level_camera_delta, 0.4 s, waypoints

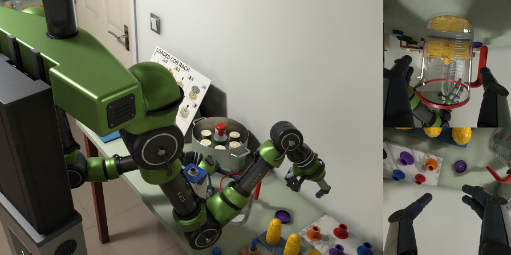R 375 837 891, 19 94 28, -83 0 55, 58, tips 0 -38 146, 12 36 147, -12 37 146. L 158 952 990, 65 34 -68, 72 0 69, 126, tips 0 75 145, 12 -74 147, -12 -74 147. Base. Camera 1902, 2 57 82, 100 -3 0

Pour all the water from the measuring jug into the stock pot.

R500500500500500500501t500500500i500500500m500501500 L520511477500500500500t500500500i500500500m500500500 B500500500
